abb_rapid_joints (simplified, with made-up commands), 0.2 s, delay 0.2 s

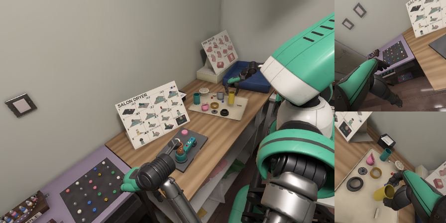R joints 101 115 -97 123 73 -49 22, 405 -476 119, 0 0 -100, 99 -14 0, 36, tips 15 21 125, 24 72 125, 6 72 125, -10 41 59, -21 40 53. L joints 22 62 30 118 68 -101 12, 445 429 278, 0 0 -100, -100 0 0, 96, tips 15 12 123, 21 -106 124, 4 -106 125, -13 -107 122, -28 -104 102. Torso joints 183. Base. Camera 164 602 799, 49 -64 -59, -84 -52 -15
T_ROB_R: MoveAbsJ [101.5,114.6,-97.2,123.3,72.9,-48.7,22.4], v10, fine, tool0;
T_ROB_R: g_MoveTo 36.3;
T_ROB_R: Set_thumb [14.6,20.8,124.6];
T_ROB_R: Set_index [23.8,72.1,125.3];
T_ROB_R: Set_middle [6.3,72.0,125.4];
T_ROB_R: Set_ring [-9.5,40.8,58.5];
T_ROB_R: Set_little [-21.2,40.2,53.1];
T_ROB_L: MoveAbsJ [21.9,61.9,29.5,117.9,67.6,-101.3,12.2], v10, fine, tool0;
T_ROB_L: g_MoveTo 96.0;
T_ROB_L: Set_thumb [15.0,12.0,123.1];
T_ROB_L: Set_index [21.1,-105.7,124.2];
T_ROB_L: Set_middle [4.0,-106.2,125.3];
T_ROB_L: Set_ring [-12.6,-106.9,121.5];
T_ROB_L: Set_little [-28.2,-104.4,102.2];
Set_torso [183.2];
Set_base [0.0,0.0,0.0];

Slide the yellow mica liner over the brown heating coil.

T_ROB_R: MoveAbsJ [101.2,107.4,-90.5,133.7,67.2,-58.7,39.1], v300, fine, tool0;
T_ROB_R: g_MoveTo 21.7;
T_ROB_R: Set_thumb [15.2,33.8,122.4];
T_ROB_R: Set_index [22.9,64.7,124.4];
T_ROB_R: Set_middle [6.3,66.6,124.3];
T_ROB_R: Set_ring [-10.5,42.3,55.6];
T_ROB_R: Set_little [-21.0,40.9,52.2];
Set_base [0.0,0.1,0.0];
